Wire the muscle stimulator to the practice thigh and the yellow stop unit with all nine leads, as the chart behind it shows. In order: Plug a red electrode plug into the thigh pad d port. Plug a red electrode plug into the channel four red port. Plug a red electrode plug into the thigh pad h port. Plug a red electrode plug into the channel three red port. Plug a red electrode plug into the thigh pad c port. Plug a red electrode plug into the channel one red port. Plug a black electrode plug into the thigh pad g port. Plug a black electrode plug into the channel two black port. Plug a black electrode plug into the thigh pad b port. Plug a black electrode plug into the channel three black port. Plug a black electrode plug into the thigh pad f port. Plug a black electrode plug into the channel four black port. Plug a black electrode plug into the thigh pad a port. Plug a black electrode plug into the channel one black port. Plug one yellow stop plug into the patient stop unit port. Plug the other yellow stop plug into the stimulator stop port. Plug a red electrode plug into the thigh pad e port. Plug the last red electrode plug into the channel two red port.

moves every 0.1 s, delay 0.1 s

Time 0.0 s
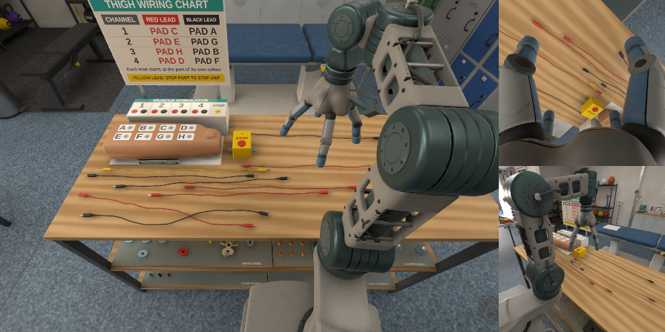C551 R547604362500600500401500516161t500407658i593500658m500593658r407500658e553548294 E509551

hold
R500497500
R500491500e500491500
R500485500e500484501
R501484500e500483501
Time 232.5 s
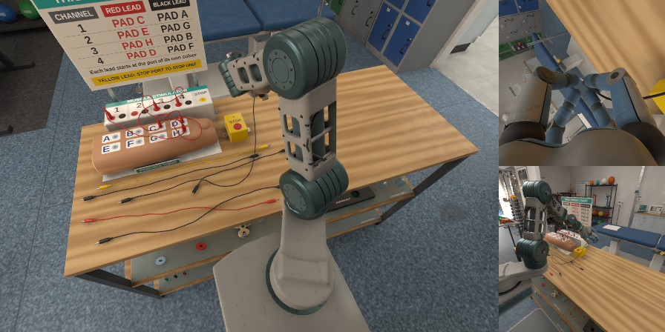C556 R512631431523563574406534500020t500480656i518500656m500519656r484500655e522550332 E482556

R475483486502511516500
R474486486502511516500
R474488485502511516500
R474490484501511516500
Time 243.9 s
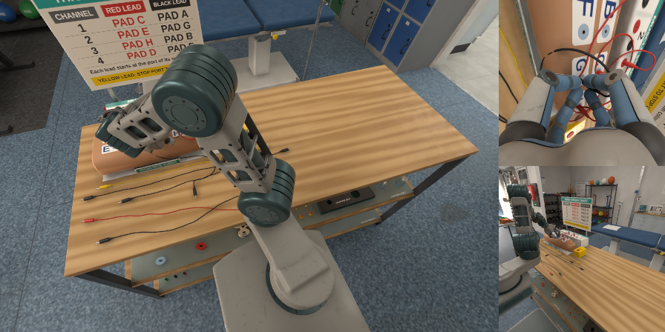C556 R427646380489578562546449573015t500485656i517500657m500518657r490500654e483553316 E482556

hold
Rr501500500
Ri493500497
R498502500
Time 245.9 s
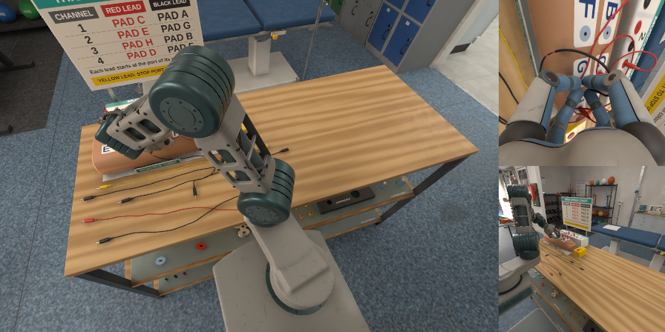C556 R427647380489578562546449572013t500486656i516500657m500518658r491500655e482553316 E482556

hold
R499501500
hold
R499501500
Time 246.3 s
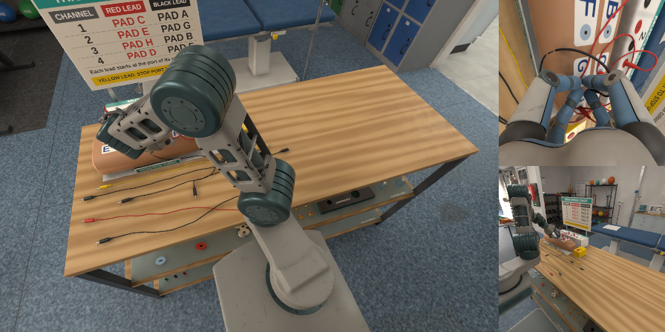C556 R427647380489578562546449572013t500486656i516500657m500518658r491500655e482553316 E482556

hold
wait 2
Ri494500498m500493497r500500499
Rt500496501i500500499m500498498r494500501
Rt500491501i506500500m500504499r488500502
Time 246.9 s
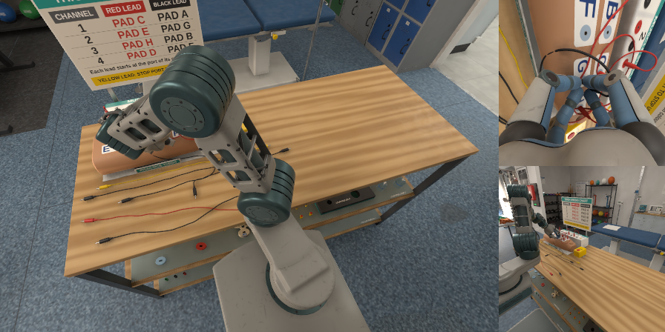C556 R427647380489578562546449572014t500486656i516500657m500518658r490500655e482553316 E482556

Rt500490502i509500501m500506500r486500503
Ri508500501m500506501
Rt500492502i507500500r494500501
Rt500492502i503500500m500502500r495500501
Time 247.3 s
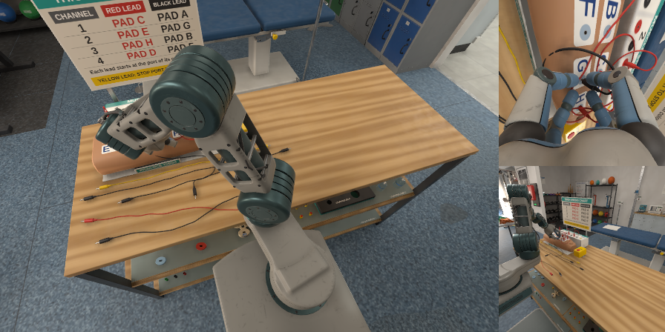C556 R427647380489578562546449572025t500480656i524500658m500524658r478500657e482553316 E482556

Rt500492502i501500500
R499501501t500492503i499500500r496500501
R499501501t500492503
R499500502498500501500
R498499504494500503500t500492503r499500500
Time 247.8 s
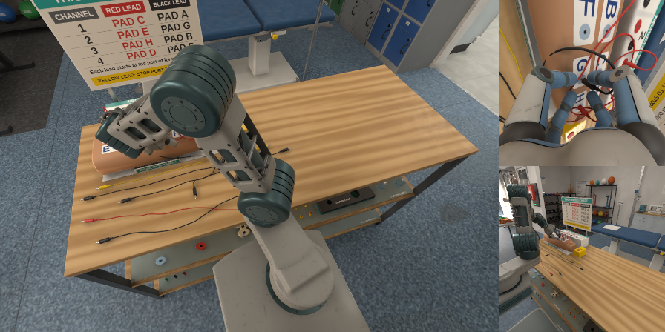C556 R427647380489578562546449572029t500477656i525500657m500525657r475500657e482553316 E482556

R497498506492500504500r501500500
R498497508491501505500
R497497506492500504500
R499498504t500499501r501500500
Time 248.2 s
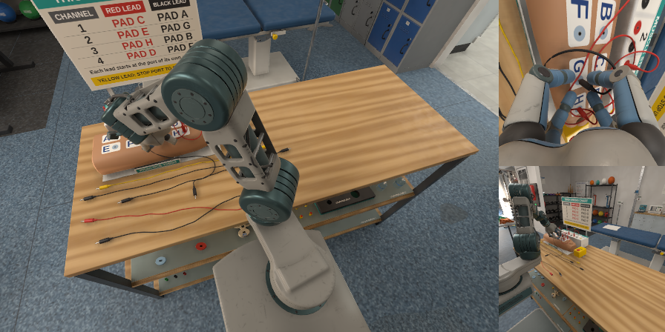C556 R426646382486583554549459577035t500471659i524500657m500525657r475500657e487552319 E482556

R499499501499500501500t500501500
R500499500t500505499
Rt500505498
hold
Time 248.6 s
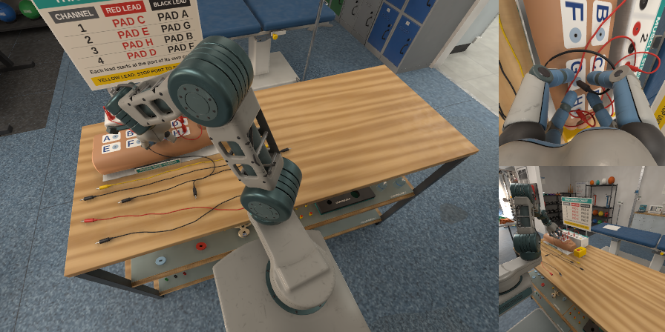C556 R426645383484585550550463578035t500471659i524500657m500525657r475500657e488552321 E482556

Rt500506499i497500500m500497500r503500500
Rt500508500i494500500m500493500r507500500
Rt500506497i492500496m500491496r509500496
Rt500505500i496500500m500495500r505500500
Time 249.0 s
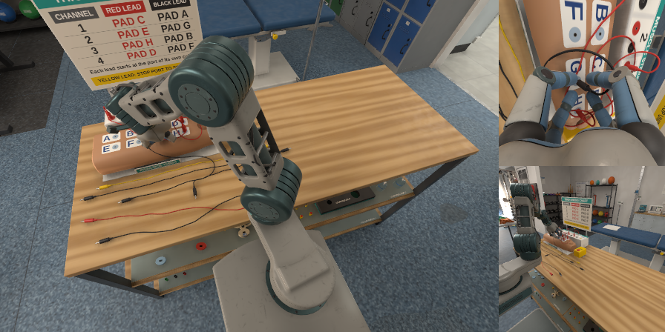C556 R426645383484585550550463578025t500479658i522500657m500523657r478500658e488552321 E482556

Rt500504501i497500501m500497501r504500501
Rt500502502i504500502m500503502r501500502
Rt500501500i501500500m500499500r502500500
R500501500t500508496i488500495m500487494r511500495
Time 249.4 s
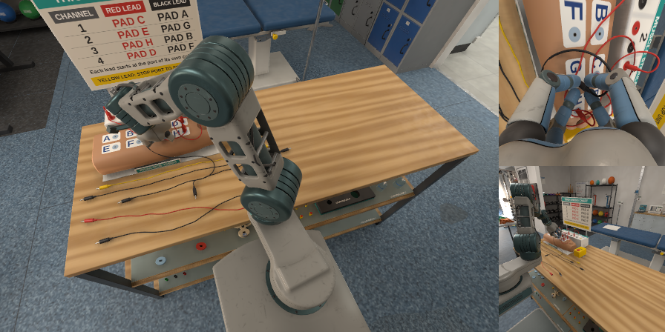C556 R426645383484585550550463578016t500484658i519500657m500519658r484500658e488552321 E482556

Rt500514492i477500488m500477488r520500488
Rt500516490i473500484m500473484r524500484
Ri475500485r521500486
Rt500511493i477500486m500477486r519500488
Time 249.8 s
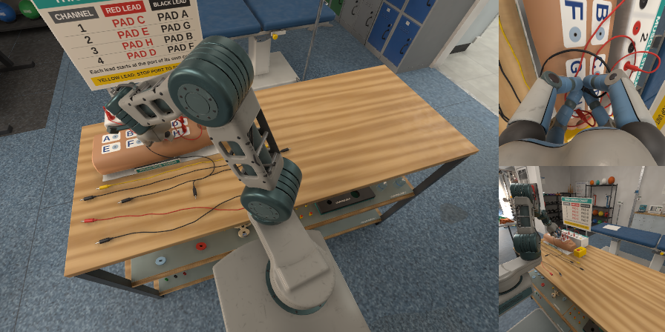C556 R426645383484585550550463578007t500490655i516500656m500515656r490500655e488552321 E482556

Rt500507497i483500491m500483491r513500493
R500500500
hold
R500501500t500508496
R500502500
R500503501
R500505503t500510494i480500488m500480488r516500490
R500506503t500511494i478500487m500478487r518500489
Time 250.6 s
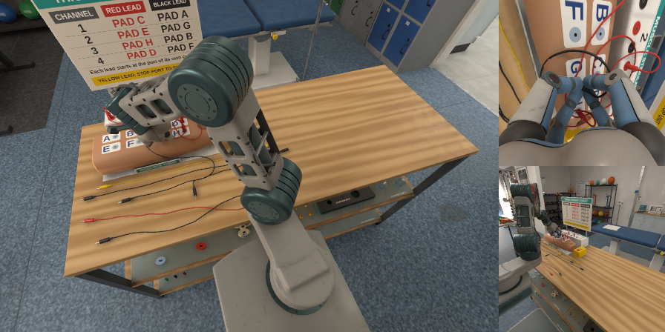C556 R426646383484585551550463578007t500490655i516500656m500515656r490500655e488552321 E482556

R500507502t500511493i477500486m500477486r519500488
R500508501t500512493i476500485m500476485r519500487
R500509501e499504505
R500509502i475500485m500475485r520500487e499504505
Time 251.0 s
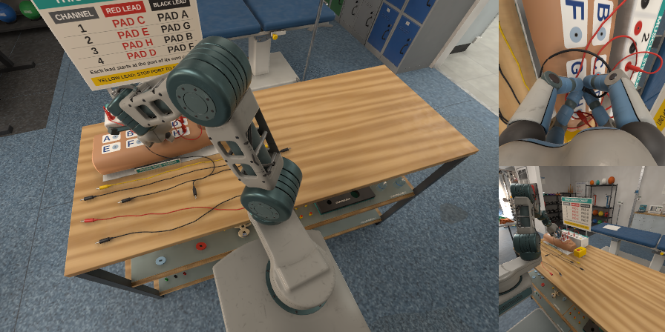C556 R426647383484585551550463578006t500490655i516500656m500515656r490500654e487553321 E482556

R500508502
R500508501
hold
hold
R500504501
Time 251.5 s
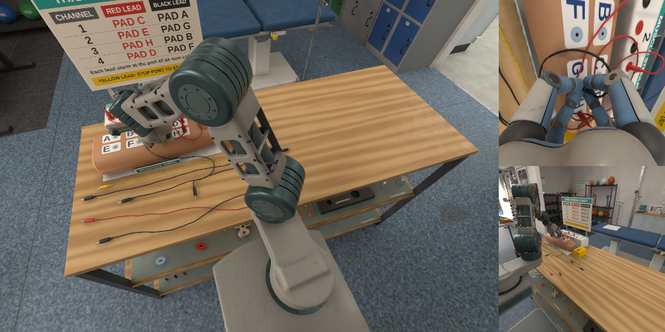C556 R425648383483584551550463578006t500490654i516500656m500515656r490500654e487553322 E482556

R500501501
R500500501
R500499501
hold
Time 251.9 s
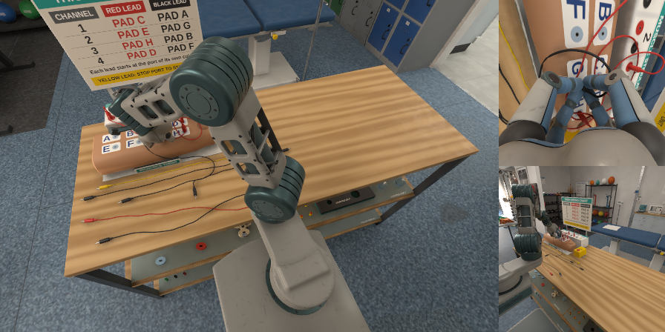C556 R426647383484585550550463579006t500490655i516500656m500515656r490500654e488553322 E482556

Rt500508496i482500490m500482490r513500492
Ri481500490m500481490r514500492
Rt500510495i479500488m500479488r516500490
Rt500511494i478500487m500478487r517500489
Rt500505496i485500491m500485491r510500493
R500500501t500493500i499500497m500499497r496500499
Rt500486503i508500501m500509501r486500503
Rt500485503i510500501m500511501r484500503
R500500500i510500502m500510502r487500503
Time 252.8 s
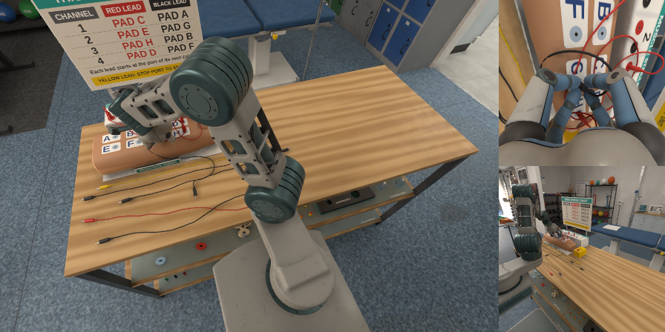C556 R426647383484585550550463578020t500481656i519500656m500519656r483500655e488553322 E482556

Rt500493501i508500501m500504500r494500501
Rt500495502i505500501m500501500r497500501
Rt500495502
Rt500495502r497500502
R500501498t500495502i501500501
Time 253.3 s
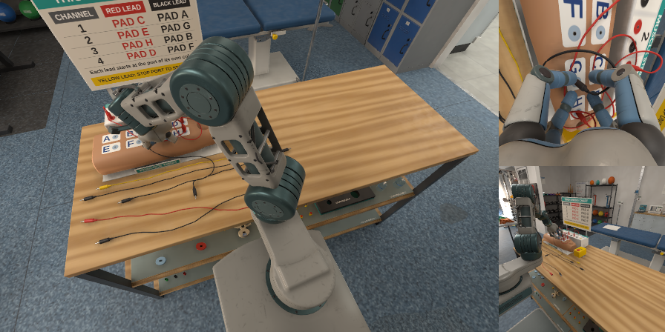C556 R426647384484585551550463578031t500476657i528500658m500526657r476500657e488553322 E482556

R500498497i500500501r497500502
R500497496t500495502r497500501
R500497497i499500500
Rt500501500i499500500r501500499
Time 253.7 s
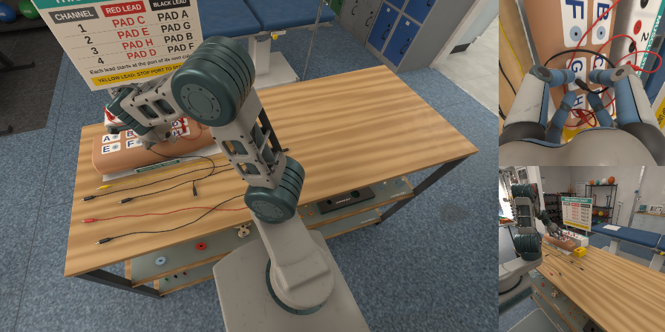C556 R426646383484585550550463578036t500471659i528500658m500526657r473500658e489553321 E482556

Rt500503499i498500499
hold
Rt500502499
hold
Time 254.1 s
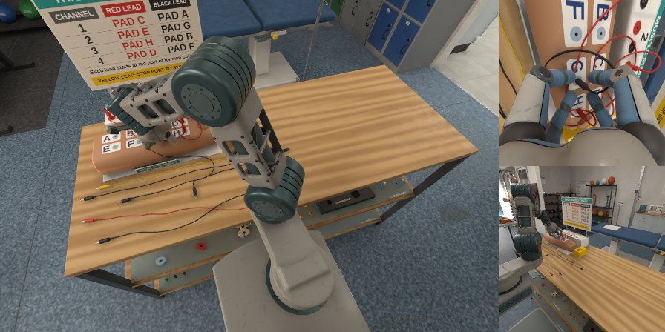C556 R426646382484585550550463578034t500473658i526500657m500526657r474500657e489553321 E482556

hold
R501482496t500499500i501500500m500501500r499500500
R503464492500499500500
R505452488499496500500
R507450487498492499500i501500500r499500500
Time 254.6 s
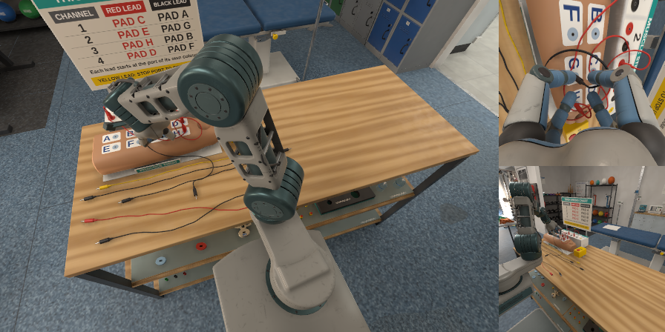C556 R427638381483585550549463579034t500473658i526500657m500526657r474500657e493551319 E482556

R508459488497487498500
R508470489497483499500
R508480491498481499500
R508486492498480500500
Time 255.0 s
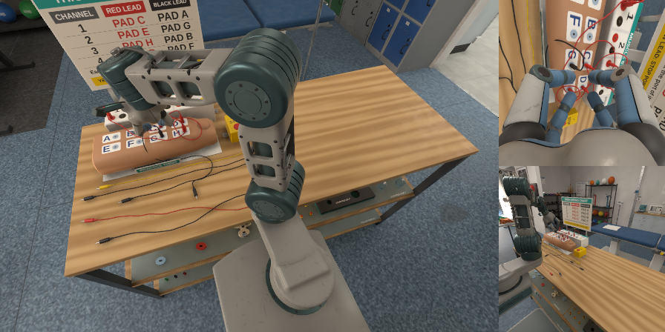C556 R430620375474587543530465589035t500473658i527500657m500527657r473500658e509547315 E482556

R507491492498480500500
R507494493499481501500
R506497494499481501500
R506498494500480502500
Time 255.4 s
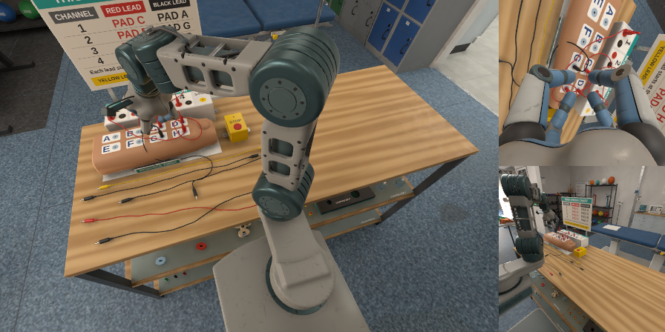C556 R432616371464587534507466594035t500473658i527500657m500527657r473500658e517547315 E482556

R506500495500480502500
R506500494500481501500
R506501494500481500500
R506502494500481500500
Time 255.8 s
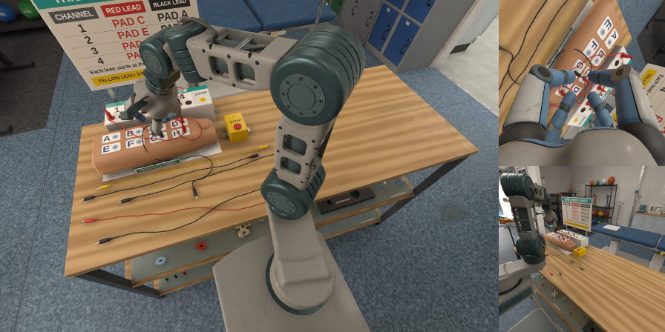C556 R434616368455586523480466592035t500473658i527500657m500527657r473500658e523546316 E482556

R506503495500481500500
R506504495500480500500
R506504495500480500500
R506505495500481500500
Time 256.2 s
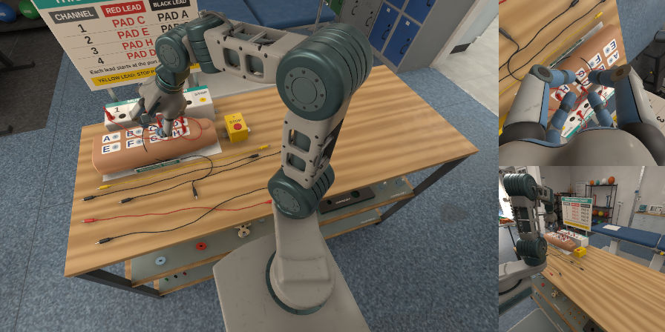C556 R436617366450586509455465582035t500473658i527500657m500527657r473500658e526547318 E482556

R506506495500481500500
R506506495499481499500
R506507495499481499500
R506508496499481500500
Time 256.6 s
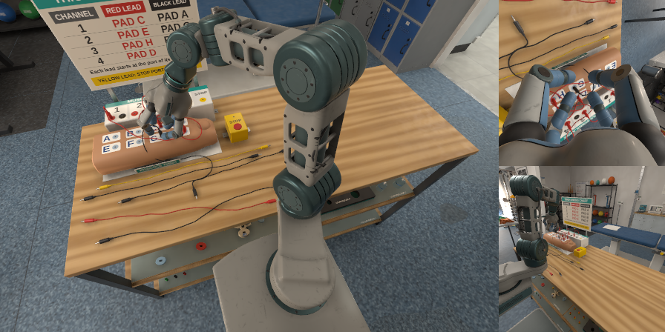C556 R439619363450587495433465565035t500473658i527500657m500527657r473500658e525548324 E482556

R506508495499481500500
R506508495498481500500
R505509495498481500500
R505510496498481501500
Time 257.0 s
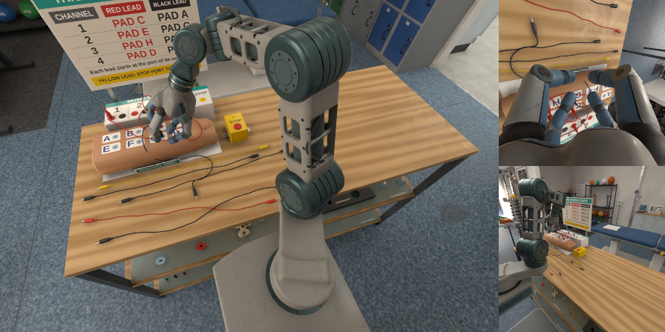C556 R442623360455586478415466541035t500473658i527500657m500527657r473500658e520551333 E482556

R505510495497481501500
R505510495497481501500
R505512495496481502500
R505513495496481503500
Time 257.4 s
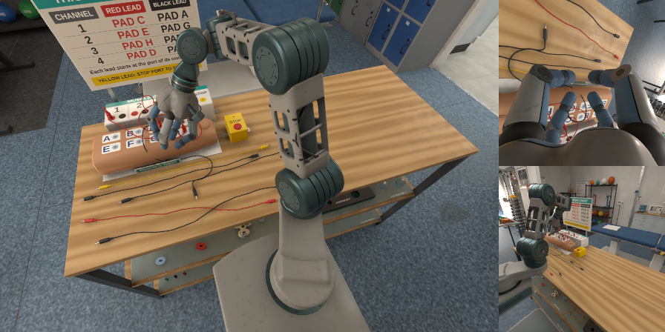C556 R444627358461585465408466520035t500473658i527500657m500527657r473500658e517554340 E482556

R505515495496481503500
R505516494496481503500
R504518494495482504500
R504521494495482504500
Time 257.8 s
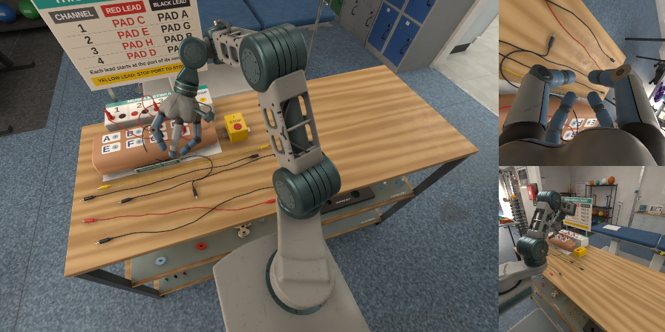C556 R447634355470580448408461493035t500473658i527500657m500527657r473500658e509563352 E482556

R504525494495482505500
R503530493495482505500e480519516
R502538493496483504500e477517513
R500544492497484503500e477519511
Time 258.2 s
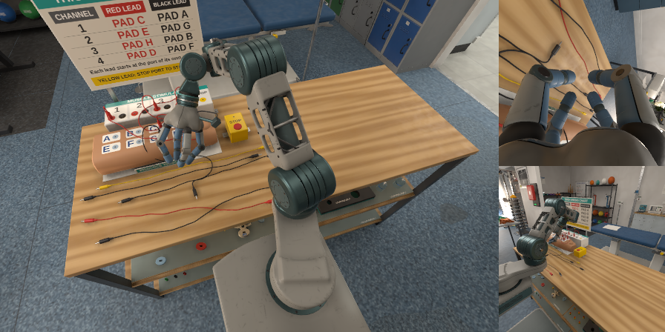C556 R449643352479575437415454474035t500473658i527500657m500527657r473500658e503570358 E482556

R500542493498488501500e481520509
R499534495499492500500
R499519497500496500500
R500506499
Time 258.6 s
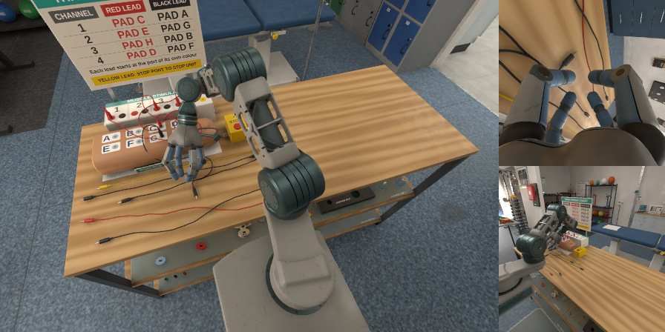C556 R449662349490571430423450460035t500473658i527500657m500527657r473500658e495579363 E482556

R501500500501500500500
hold
hold
hold
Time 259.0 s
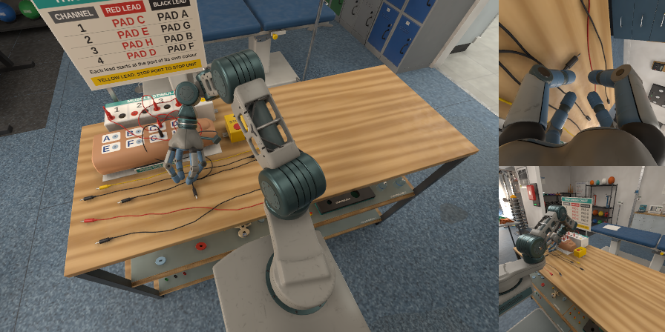C556 R449662349490572431423450460035t500473658i527500657m500527657r473500658e495579363 E482556

hold
R508503490495503501500t500496500i504500500m500504500r496500500
R515507481489506502500
R516510483489506502500r497500500
R511513489493504501500
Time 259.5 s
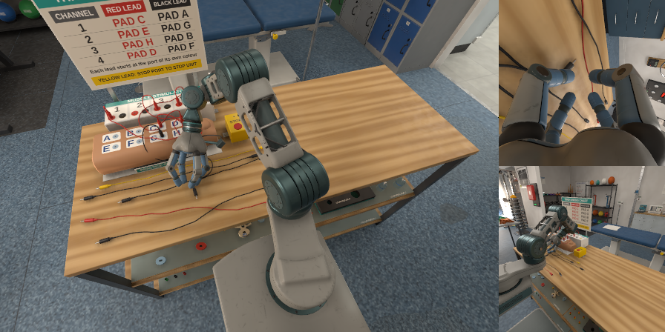C556 R453664343485564425422446469041t500470658i530500657m500530657r470500658e499580365 E482556

R505513494496502500500
R502510498
R500507500
R500505500
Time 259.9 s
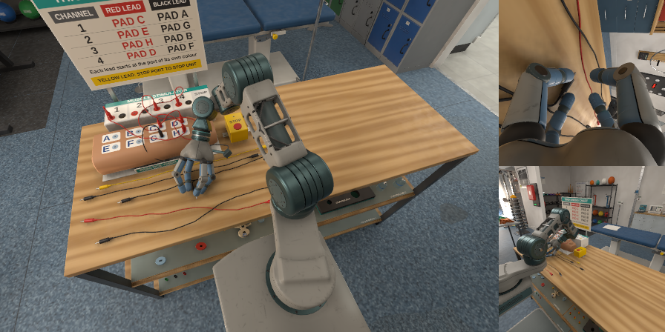C556 R455668341483560422422444474043t500469658i531500657m500531657r469500658e500583366 E482556

R500504500
hold
Rt500499500i498500499m500498499r500500501
Rt500502499i493500498m500494498r505500499
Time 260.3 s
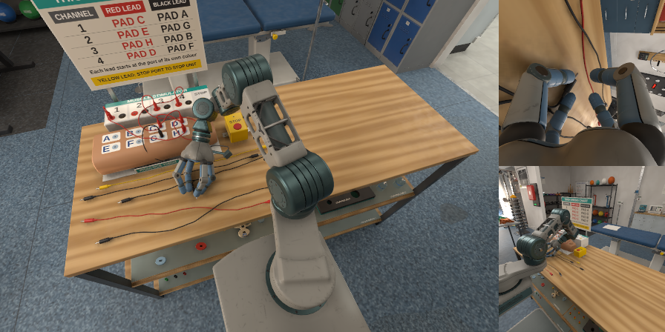C556 R455669341483560422422444474040t500471657i531500657m500531657r471500657e500584367 E482556

Rm500494498
hold
R500502500t500501500m500497499
R499504501m500498500
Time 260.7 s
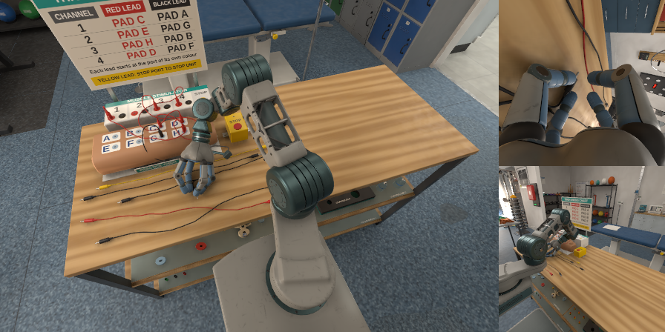C556 R455670341483560422421444474032t500474655i525500656m500525655r476500656e500584367 E482556

R499506502t500500501m500499500
R499508502t500499501i499500500m500499500r501500500
R499508501i498500500m500499500
Rt500497502m500498500
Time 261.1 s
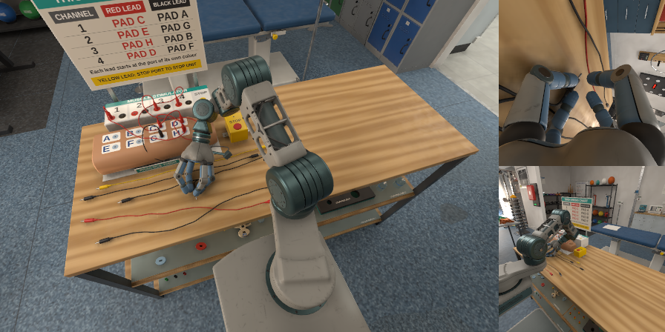C556 R455671342483560422422444474026t500479654i524500656m500524655r480500654e499585367 E482556

hold
hold
hold
Rt500497503i499500500m500499500r498500502
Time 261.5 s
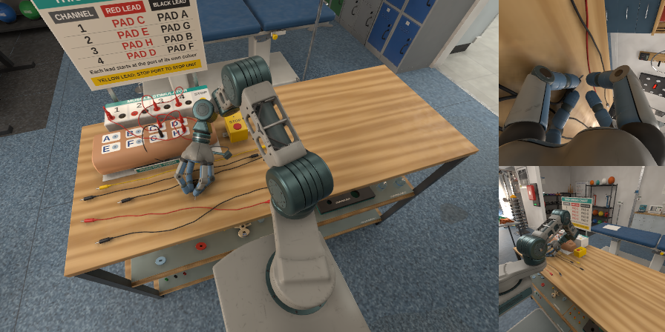C556 R454671342483560422422444474023t500481654i522500656m500522655r481500654e499585367 E482556

hold
hold
hold
R499502500t500497501i497500499m500497499r500500501
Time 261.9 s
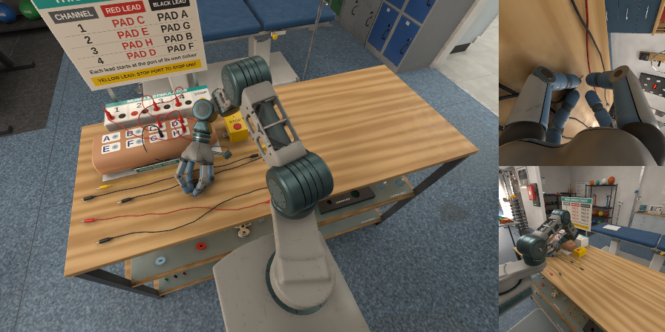C556 R455671342483561422422444473021t500481654i522500655m500521655r481500654e499585367 E482556

R499498500
R499494499t500499501i496500499m500497499r502500500
R500489499
R500484500t500502500m500498500r503500499
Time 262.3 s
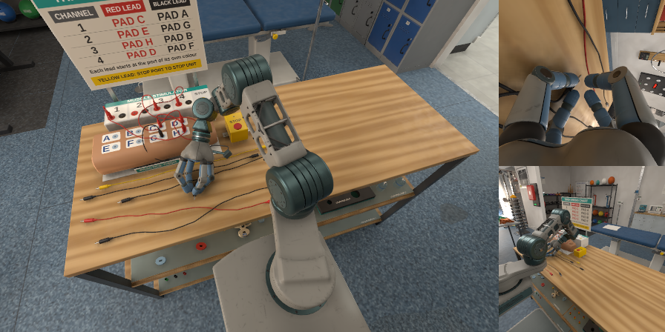C556 R455668342483561422421444474020t500479656i518500654m500518654r482500655e500583366 E482556

R500483500t500503499i497500499m500496499r504500498
R500489500t500500502i502500503m500502503r499500503
Rt500505502i497500503m500499503
R500500500t500501502i501500503m500501503r499500503
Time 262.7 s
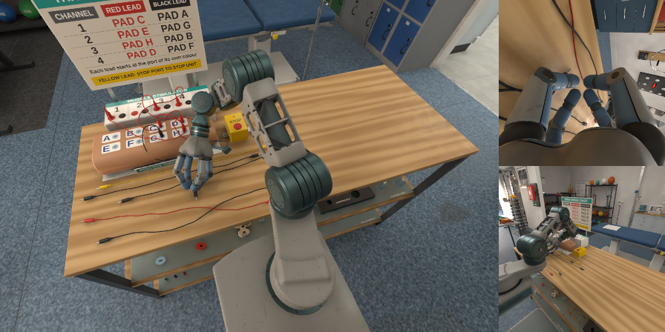C556 R455664342483561422422444474018t500481656i518500656m500518655r483500656e500580365 E482556

Rt500504500i497500501m500498501r503500501
Rt500501500i499500500m500501500r501500500
Rt500504498i494500497m500495497r505500497
R500500500t500501500i499500500m500499500r502500500
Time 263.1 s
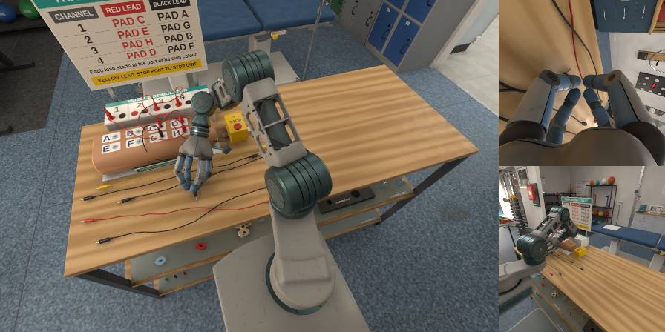C556 R455664342483560422422444474014t500485657i516500657m500517657r484500657e500581365 E482556

Rt500503499i495500498m500494498r506500498
Rt500505497i492500496m500491496r509500496
R500501500t500500501i500500501m500500501r499500501
Rt500500501i500500501m500501500r500500501
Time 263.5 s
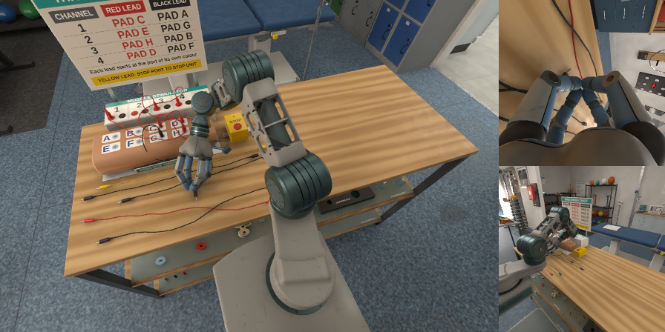C556 R455664341483560422422444474005t500488656i511500655m500512655r489500655e500581365 E482556

Rt500501500i499500500m500499500r501500500
Rt500500501i501500501m500500501r499500501
Rt500495501i506500501m500505502r494500501
R500504500t500486500i515500501m500514501r485500501
R500510500
R500510500
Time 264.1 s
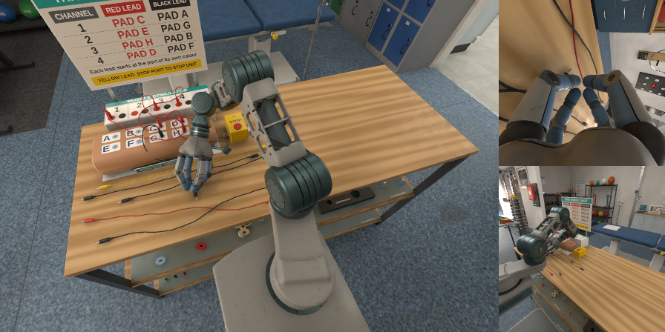C556 R455665342483560422421444474024t500478657i521500658m500521658r479500658e500582366 E482556

Rt500497500
R496494505504500500500
R491485512508500499500
R488485515510501498500
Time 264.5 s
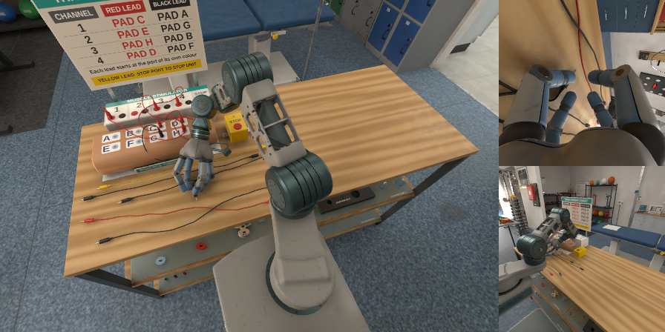C556 R454666342483562423422444473035t500473657i527500658m500527657r473500658e500581365 E482556

R488491515510501498500
R492496510506500499500
R496498504
hold
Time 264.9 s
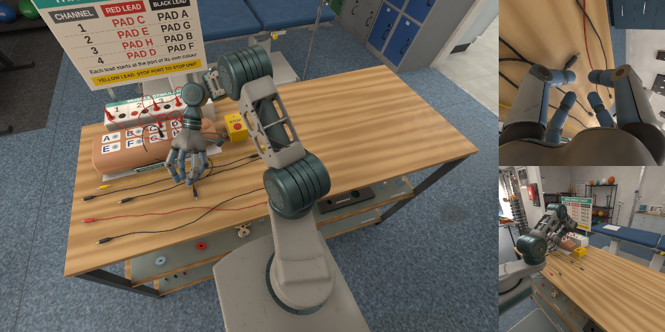C556 R449662349484571432420450467035t500473657i527500658m500527657r473500658e499576362 E482556

hold
R508504489495496500500
R514509480490493501500
R514512481490493501500
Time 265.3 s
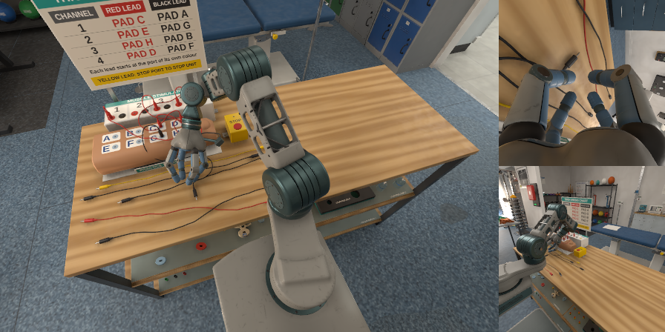C556 R450662347485570430421449466035t500473657i527500658m500527657r473500658e498577363 E482556

R511513486492495501500
R506513492
R502511498498499500500
R500508500
